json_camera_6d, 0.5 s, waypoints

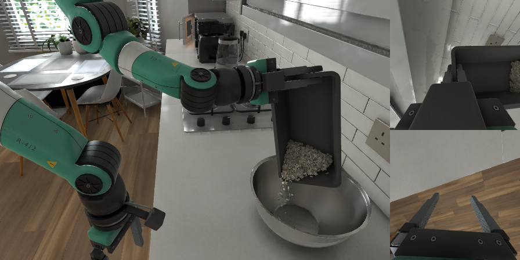R -135 260 482, 3 84 54, -33 51 -79, 80. L 239 -110 485, 96 -17 24, 12 97 20, 10. Base. Camera 1454, -1 -85 -53
{"right": {"position": [-0.135, 0.260, 0.482], "rotation": [0.942, 0.152, -0.298, -0.333, 0.514, -0.790], "gripper": 0.080}, "left": {"position": [0.239, -0.110, 0.485], "rotation": [0.270, 0.163, -0.949, 0.120, 0.972, 0.201], "gripper": 0.010}, "base": [0.000, 0.000, 0.000]}

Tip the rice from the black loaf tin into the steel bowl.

{"right": {"position": [-0.135, 0.260, 0.482], "rotation": [0.942, 0.152, -0.298, -0.333, 0.514, -0.790], "gripper": 0.080}, "left": {"position": [0.221, -0.094, 0.436], "rotation": [0.066, 0.382, -0.922, 0.197, 0.900, 0.388], "gripper": 0.000}, "base": [0.000, 0.000, 0.000]}
